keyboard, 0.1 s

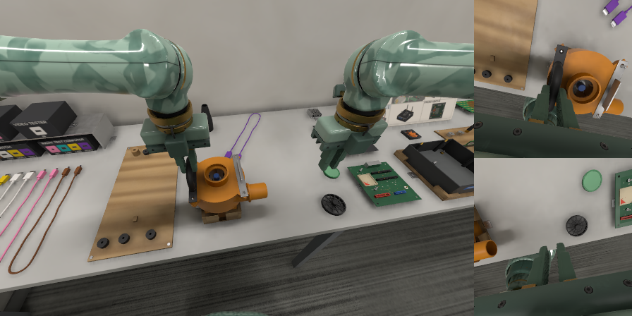R 210 309 262, 2 100 0, 99 -2 17, 14. L -108 306 252, 0 100 0, 99 0 17, 13. Base. Head 0 48. Camera 1290, 0 74 67, 100 0 0

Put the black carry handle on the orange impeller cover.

L> f2 x6
